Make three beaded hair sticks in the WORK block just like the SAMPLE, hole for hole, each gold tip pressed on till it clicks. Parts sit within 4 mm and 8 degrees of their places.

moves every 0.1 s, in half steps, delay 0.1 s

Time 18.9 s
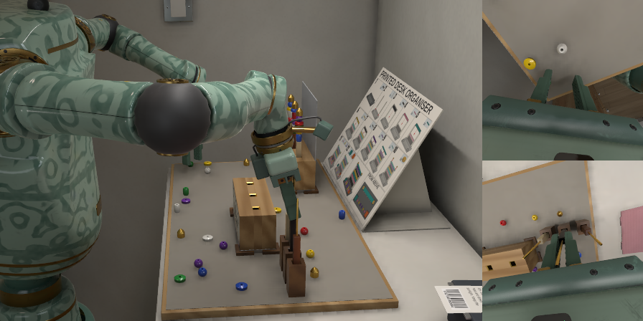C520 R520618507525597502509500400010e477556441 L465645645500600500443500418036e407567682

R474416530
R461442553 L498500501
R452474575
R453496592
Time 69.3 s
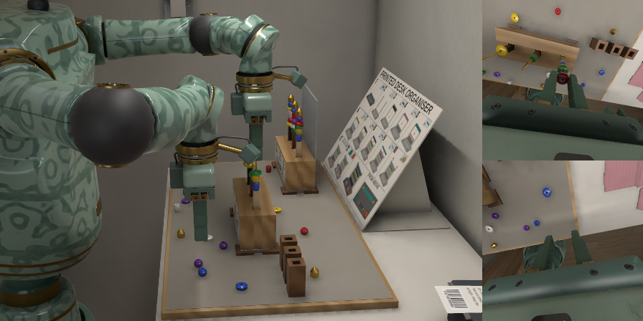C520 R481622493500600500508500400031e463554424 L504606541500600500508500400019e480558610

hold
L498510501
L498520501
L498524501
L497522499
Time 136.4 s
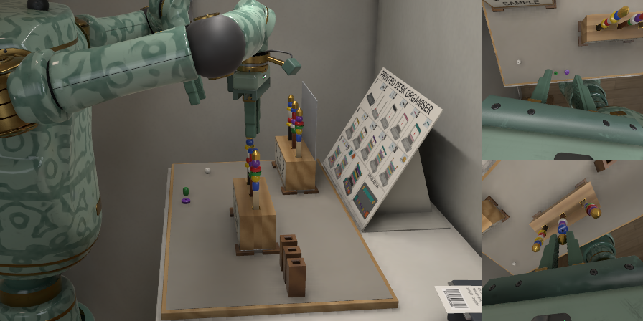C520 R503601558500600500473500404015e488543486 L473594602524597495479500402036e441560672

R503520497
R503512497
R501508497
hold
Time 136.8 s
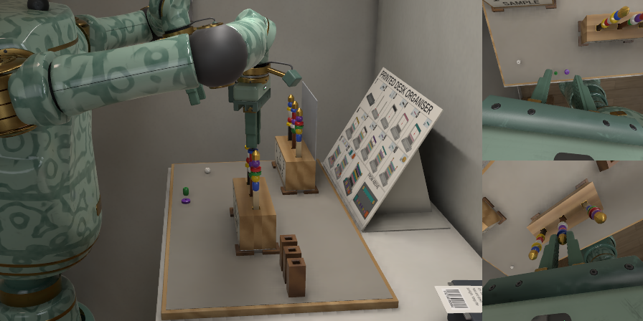C520 R503605557500600500473500404015e489546486 L473594602524597495479500402036e441561672

hold
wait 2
R498506501
R498514501
R498516501
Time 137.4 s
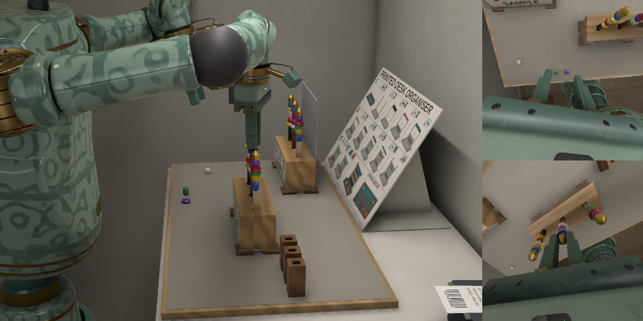C520 R504606557500600500473500404015e489547486 L473594602524597495479500402036e441561672

R499522498
R499522498
R499522498
hold
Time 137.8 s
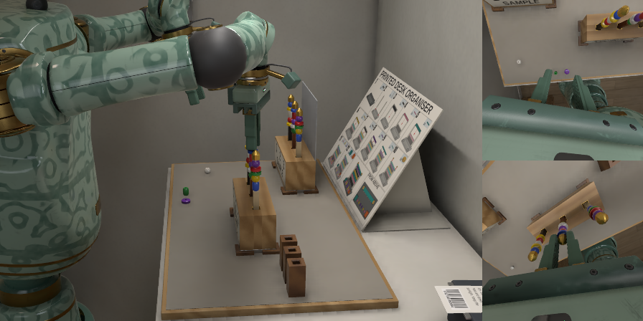C520 R503606557501600501473501404015e489547486 L473594602524597495479500402036e441561672

hold
R499510498
R499500498
R500500500
R500500500500500500511
hold
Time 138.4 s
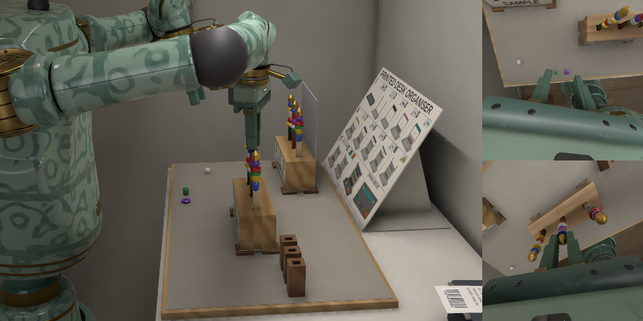C520 R503606557500600500473500404015e489547486 L473595602524597495479500402036e441561672

R498498501
R498488501e500500500
R500476500
R499472498
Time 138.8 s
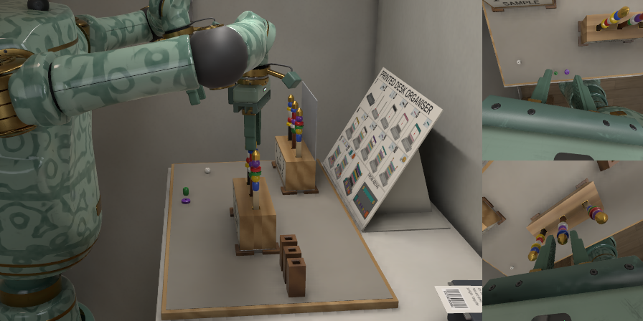C520 R503605557500600500473500404026e489547486 L473594602524597495479500402036e441561672

R497474499
R497484499
R500494500
hold
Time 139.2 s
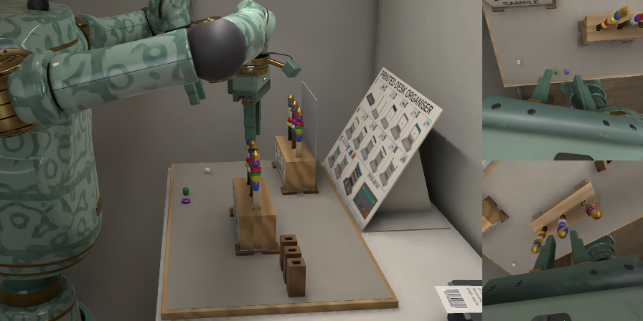C520 R503600557500600500473500404026e488544486 L473594602524597495479500402036e441560672

hold
R498498501500500500474
hold
hold
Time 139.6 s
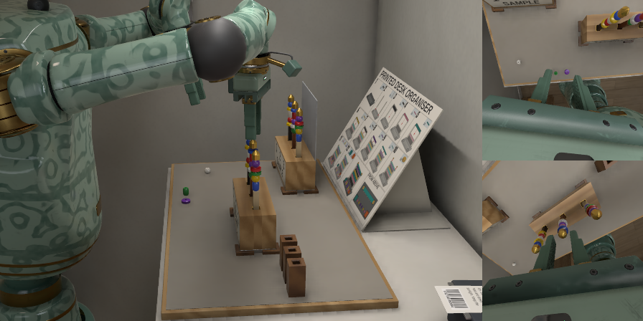C520 R503600557500600500473500404024e488544486 L473594602524597495479500402036e441561672

R499500498
R499502498
R500508500
R500514500
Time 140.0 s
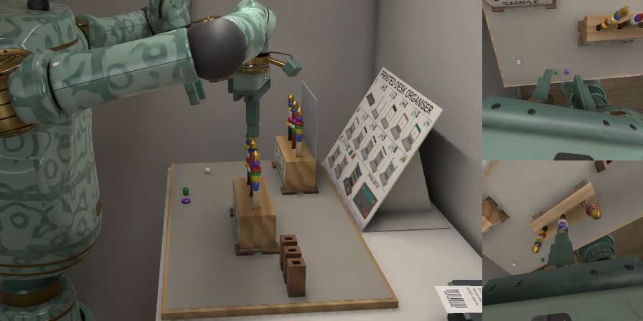C520 R503600557500600500473500404000e488544486 L473594602524597495479500402036e441561672

R500516500
R497518499
R497524499
R499528498
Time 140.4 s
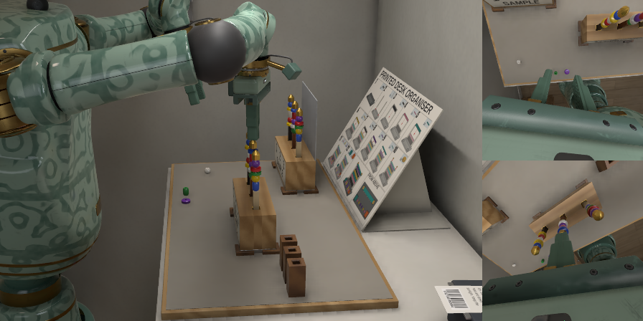C520 R503602558501600501473501404000e489545486 L473594602525597495479500402036e441560672

hold
hold
R501506497
R498486494498498501500
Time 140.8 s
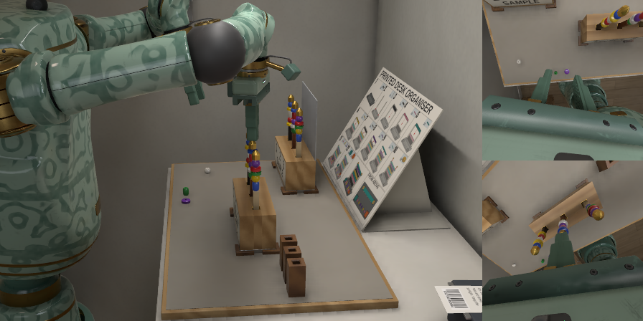C520 R503602557501600501473501404000e489545486 L473594602524597495479500402036e441561672

R490466476499488496500
R477452451499476492536
R465462427500470487500
R460482414500468487500e487496405
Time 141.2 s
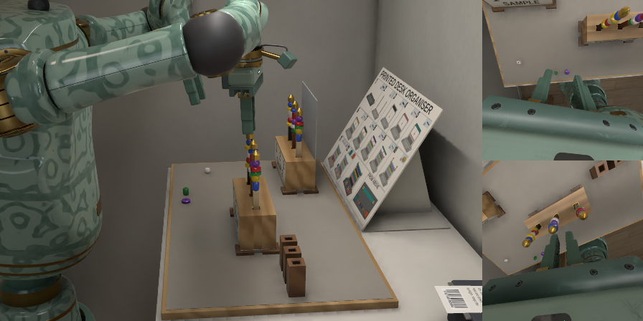C520 R500595551505600501485501401028e488541481 L473594602524597494479500402036e441561672

R459494408500466487500e483510400
R459498408500466487500e477514400
R457500409498466488500e470516400
R457500409499468490500
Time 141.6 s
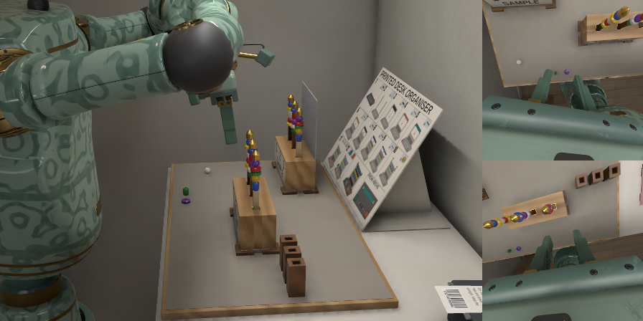C520 R492594532514599504509503400036e484542460 L473594602524597494479500402036e441561672

R457500409499468490500
R458500413498470488500
R466500429499474490500
R474500450498482494500
